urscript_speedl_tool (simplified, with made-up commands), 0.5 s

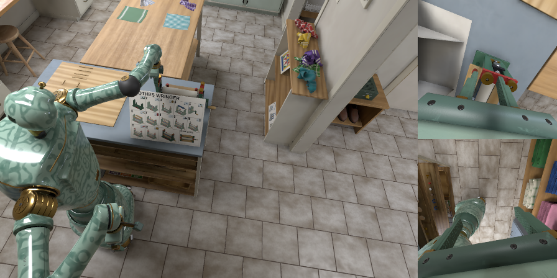R -243 946 179, 1 100 0, 12 0 -99, 110. L -224 1013 1042, 0 100 1, -1 -1 100, 40. Base. Camera 1219, 7 84 54, 100 -9 0

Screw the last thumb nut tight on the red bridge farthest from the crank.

right: speedl(in_tool([0.000, 0.000, 0.000, 0.00, 0.00, 0.00]), a=5)
right: rq_move(0)
left: speedl(in_tool([0.000, 0.001, 0.000, 0.00, 0.00, -0.42]), a=5)
left: rq_move(163)
set_base([0.000, 0.000, 0.000])
